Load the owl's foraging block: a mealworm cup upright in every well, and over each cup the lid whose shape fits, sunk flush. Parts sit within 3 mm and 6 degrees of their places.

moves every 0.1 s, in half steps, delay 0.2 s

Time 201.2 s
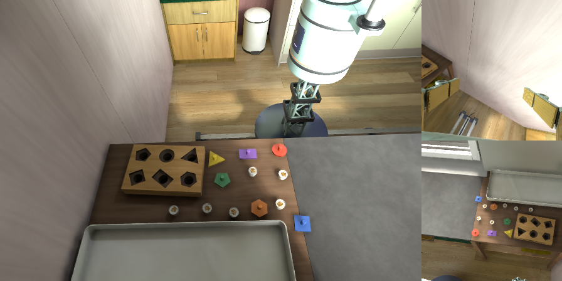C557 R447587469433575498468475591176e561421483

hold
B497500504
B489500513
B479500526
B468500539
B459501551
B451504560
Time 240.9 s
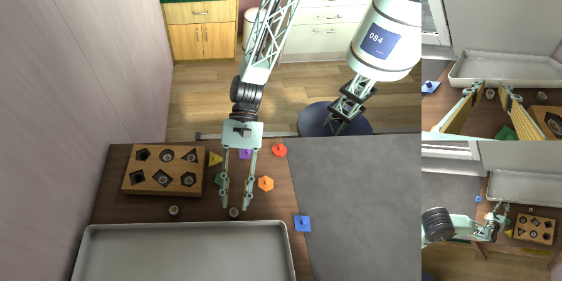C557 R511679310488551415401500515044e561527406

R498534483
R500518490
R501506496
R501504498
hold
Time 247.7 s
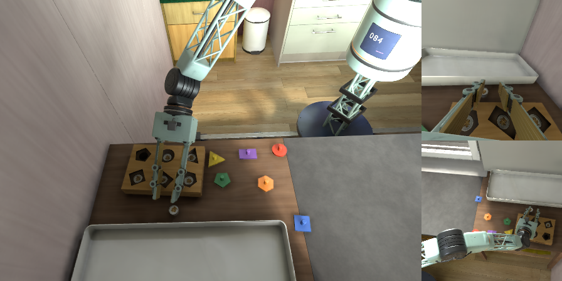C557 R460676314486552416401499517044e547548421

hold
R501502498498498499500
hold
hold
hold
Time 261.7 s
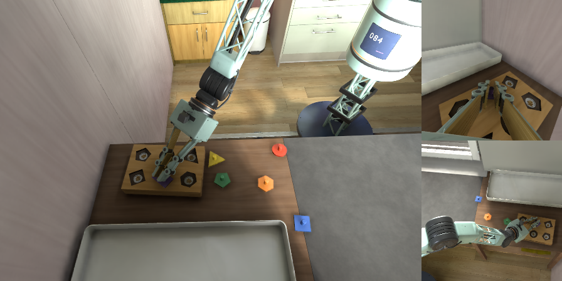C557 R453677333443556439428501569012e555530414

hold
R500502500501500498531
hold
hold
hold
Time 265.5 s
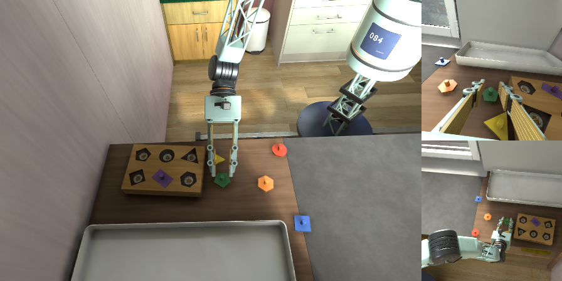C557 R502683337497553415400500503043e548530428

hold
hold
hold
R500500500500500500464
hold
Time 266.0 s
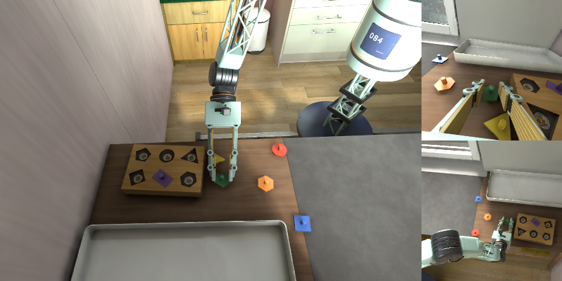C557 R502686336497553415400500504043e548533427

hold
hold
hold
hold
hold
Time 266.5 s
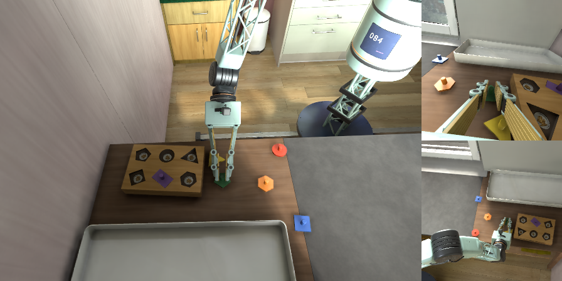C557 R502686336497553415400500504014e548533427

hold
R498488499500500500495
R497466500500502500500
R486444504501508498500
R470428509504516495500
R446436516505522494500
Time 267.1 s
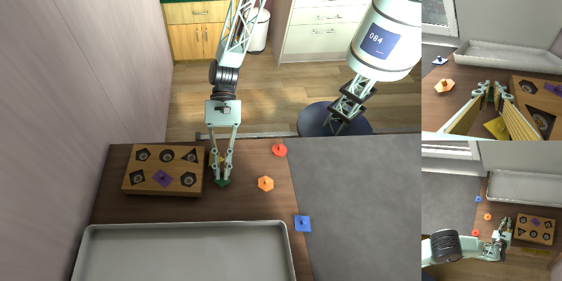C557 R502683336496553415400500505012e549531427

R419458525504528495500
R402482529504532495500
R397496530504536495500
R399500530504540495500
R401500528505540497500
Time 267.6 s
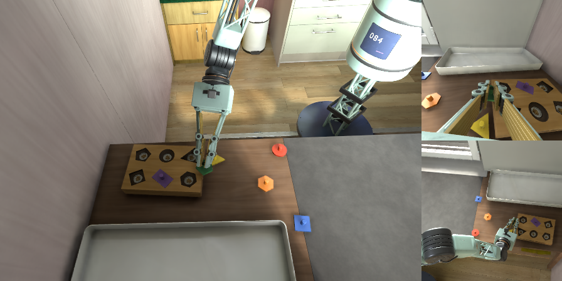C557 R485670341481556419403505526012e551518431

R402500529505540497500
R399500530505540497500
R397500530505540497500
R397500530507538498500
R405502526506532499500
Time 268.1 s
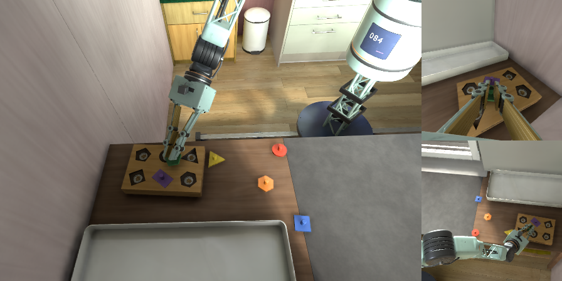C557 R458670349460560431418510556012e550519432

R418506522506526499500
R439510515503520500500
R461514510502514501500
R481514505
R493508499
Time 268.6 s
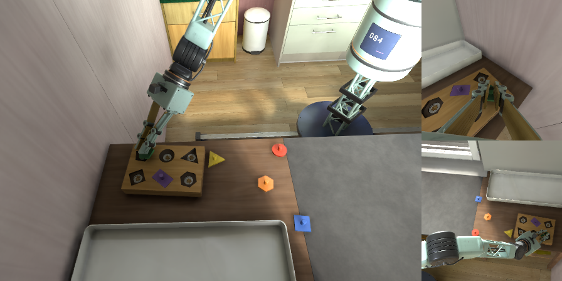C557 R434671356448565445434511575012e549525431

R498504499
R500502500500502500500
hold
hold
hold
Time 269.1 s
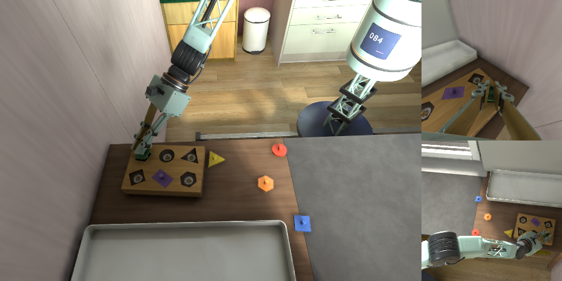C557 R432672356445564447437510577012e548528430

hold
R501508498
R501516498
R497514497
R494504498
R494500501
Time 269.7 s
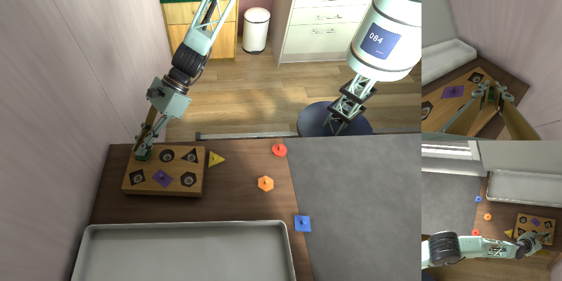C557 R432675356445565447437510577012e548529430

R496500499500500503500
R498504499500500510500
R504508498498500519500
R507512501497500523500
R509514502498500522500
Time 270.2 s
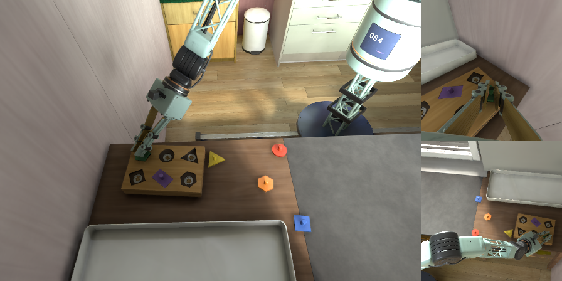C557 R431675356442562447437507577012e548530430

R506510502499502514500
hold
hold
R500502500503498497531
hold
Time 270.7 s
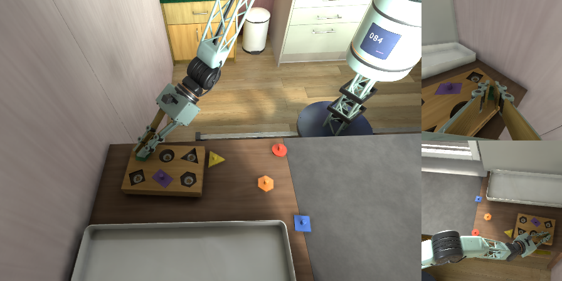C557 R433677356434552446437500577012e547534427

hold
hold
hold
hold
R500498500
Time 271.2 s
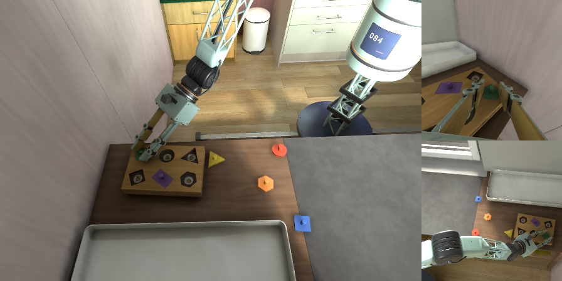C557 R433677356435553446436500577044e547534428

R503480500
R510460498500498500500
R539456490500496500500
R571470485501492498500
R593486480501490498500
R603496477498488499500
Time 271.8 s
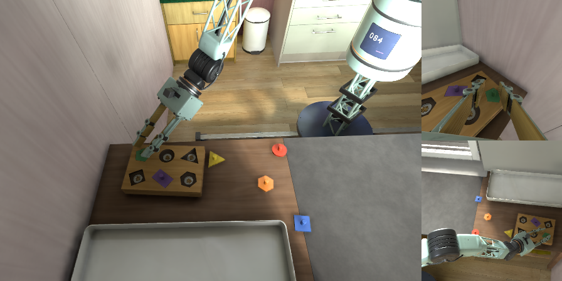C557 R438670355436553445435500576043e549527428

R608504474498486499500
R608502477501486498500
R610502475501484498500
R610504475500484497500
R608504477500482497500
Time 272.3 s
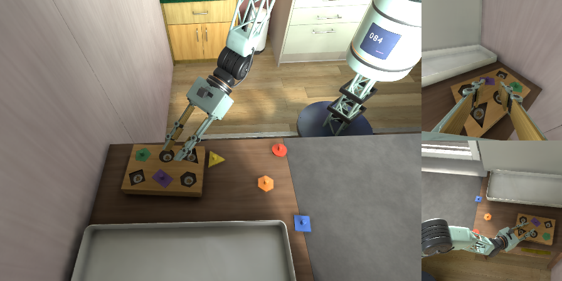C557 R466668350441553439427499569043e556516422

R610502475500482497500
R610502475500482497500
R610502475500482497500
R610502475500482497500
R610504475500482497500
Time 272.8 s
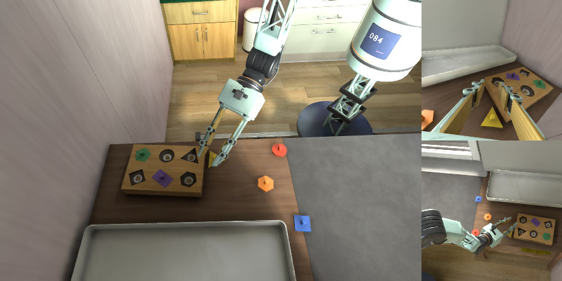C557 R496669344450553432419499559043e562510416

R610502475500482497500
R610502475500482497500
R610502475500484497500
R607506475500486497500
R582524481500488497500
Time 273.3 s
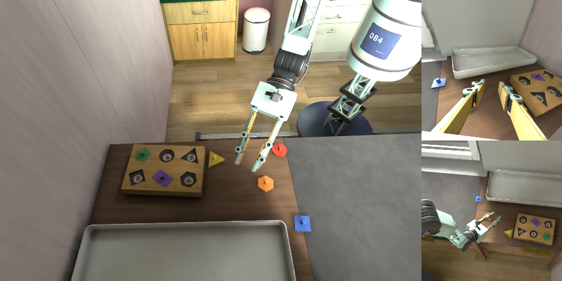C557 R525669338460554426412499547043e569506408

R551548487498490499500
R523550493498492499500
R510536498498494499500
R504518501
R502510501
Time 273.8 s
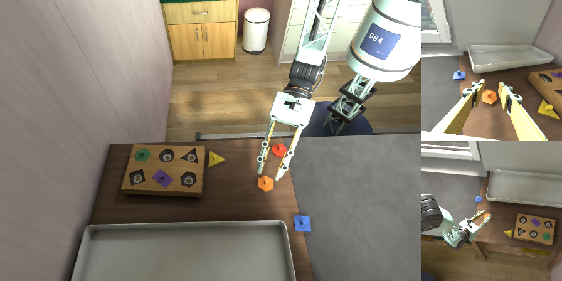C557 R541677334466554423409499541043e572512400

hold
hold
hold
hold
hold
R496520492
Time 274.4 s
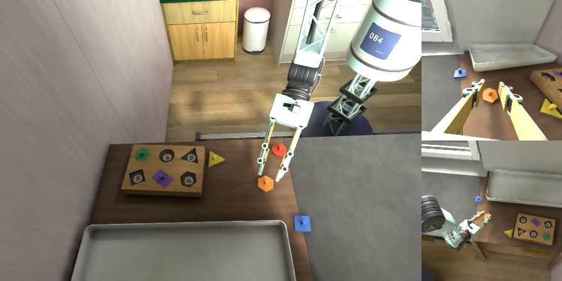C557 R541679334467554423408500540043e570515400

R493540487
R494540485
R498524493500500500500
R500508497
R500504500
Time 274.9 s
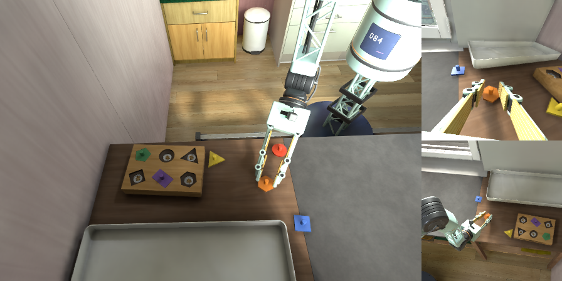C557 R540686332467554423408500539043e569521398

hold
hold
R500502500500500500464
hold
R500500500
hold
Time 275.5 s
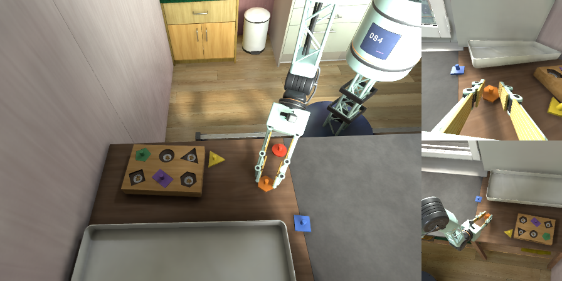C557 R540686331467554423408500539039e569522398

hold
hold
R500496500
R497478500500498500495
R490456500501498498500
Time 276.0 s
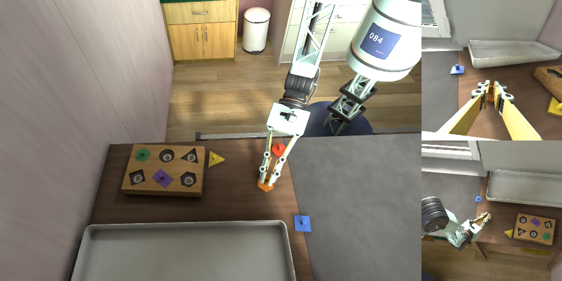C557 R540686331467554423408500539012e569522398

R469438501504494498500
R444436499505490497500
R418454501507486495500
R399476501507484495500
R391494502508484496500
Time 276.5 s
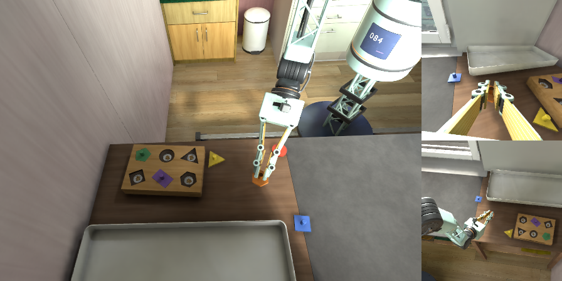C557 R531673331471557423406500535012e570510404

R389498504508484496500
R391498502507486498500
R393498502507488498500
R393498499506488499500
R393500499506488499500
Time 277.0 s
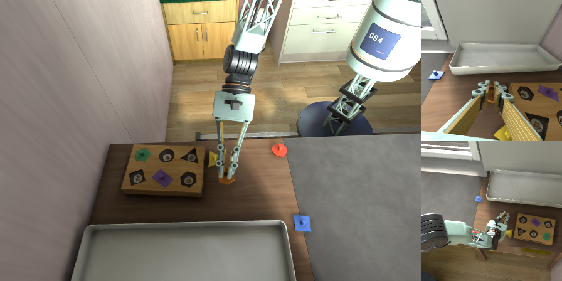C557 R502672331487563424402503519012e560511419

R402500501504492501500
R420502500502496501500
R444502499500498503500
R466506498
R484504497
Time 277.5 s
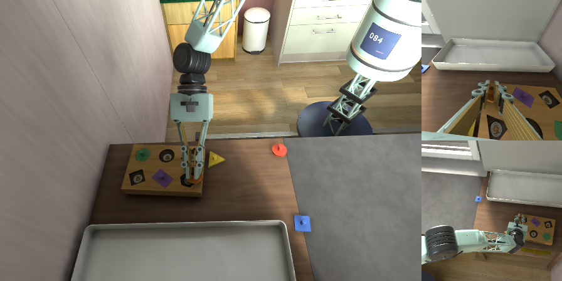C557 R477672332497568427400505509012e551525426

R494502498499502502500
hold
hold
hold
hold
hold
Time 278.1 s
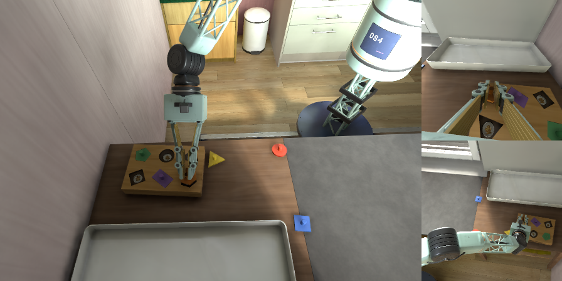C557 R474672331496568426400504509012e550528426

R500508500
R498514499501500498500
R498512496
R498504493
R499500494
R498502496497500503500
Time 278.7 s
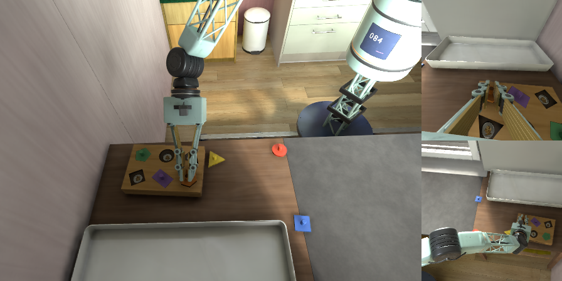C557 R473675331497568427400505509012e549530426

R500506500489500504500
R502510504483500505500
R502514507479500507500
R502512510478500505500
R501508508485500503500
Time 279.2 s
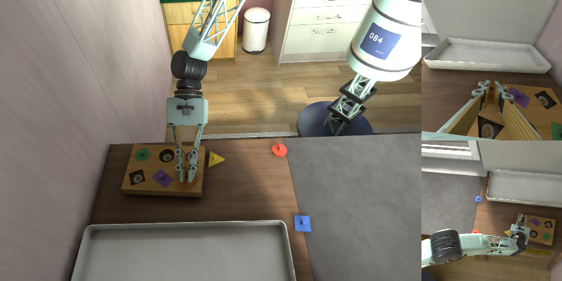C557 R473676331494562422400502509012e548532427

hold
hold
R501502498502500501531
R500502500500500500500
hold
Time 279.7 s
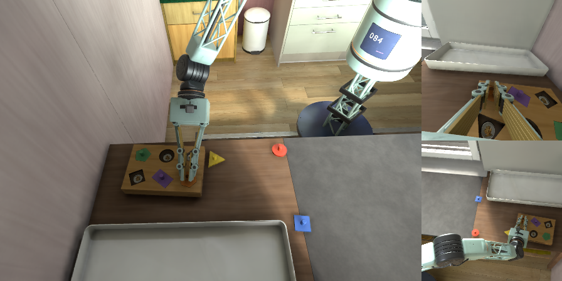C557 R474677332493555417400500509012e546537430

hold
hold
hold
R501496498
R504478501
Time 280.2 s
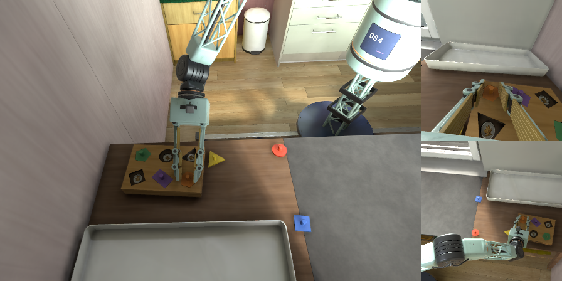C557 R474677332493555417400500509043e546537430

R512460504500502500500
R536458516500504500500
R561468526502506501500
R582484532501508498500
R594494537501508498500
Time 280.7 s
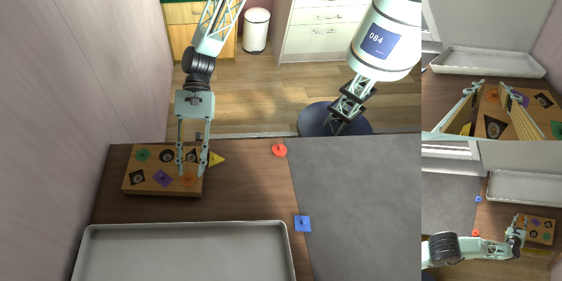C557 R479670334490554417401500511043e548529430

R597502539501508498500
R596502541501508498500
R595502538503508497500
R596504536501508496500
R596500536500508497500
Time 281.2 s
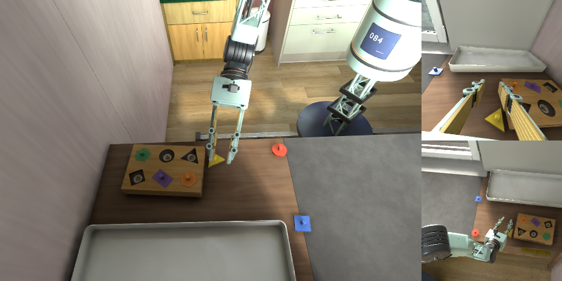C557 R504669345481555418403499522043e555512430

R595502538503508497500
R597502539503510497500
R595502538500510497500
R595504538500510497500
R596504536501508498500
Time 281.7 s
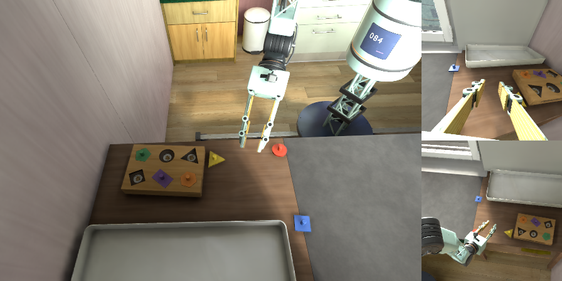C557 R530668356472555422406499533043e560504426

R596504536501508498500
R589510536500508497500
R566530527498506499500
R539550516498504499500
R517550504
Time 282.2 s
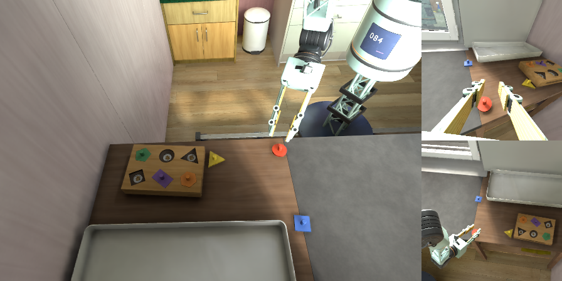C557 R554670366465556425409500542043e563505418

R506534499500500500500
R502516501
hold
hold
R500500500
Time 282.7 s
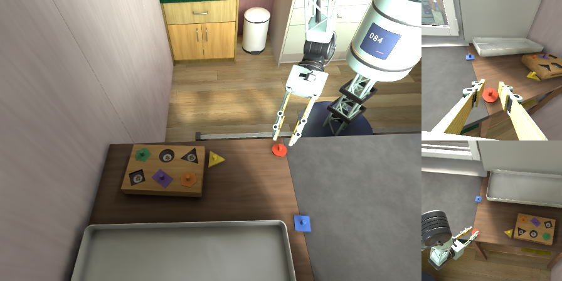C557 R558679367464556425410500544043e560518414

hold
hold
hold
R495522493
R493540487
R493540487
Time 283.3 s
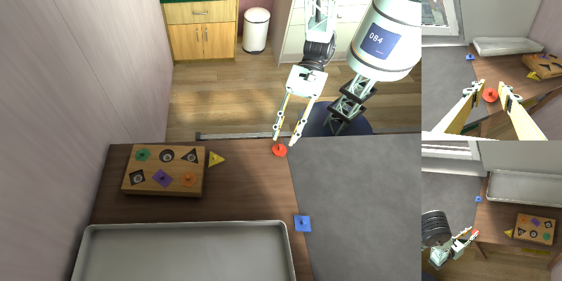C557 R558679367464556426410500544043e560518414

R498524493500502500500
R500510497
hold
hold
hold
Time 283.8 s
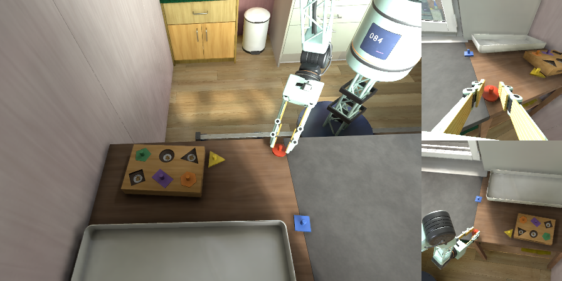C557 R557687365463556426410500544043e559526410

R500500500500500500464
hold
hold
hold
hold
hold
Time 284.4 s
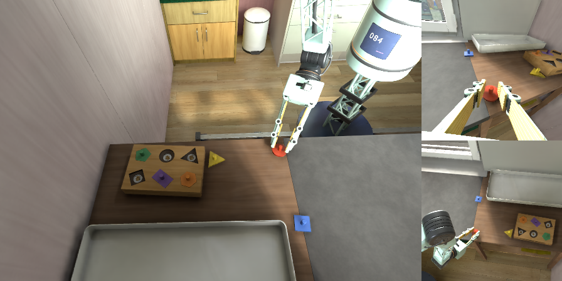C557 R557686365463556426410500544032e559526410

hold
hold
R500496500500500500495
R496478499
R487456500
R466440498503502497500
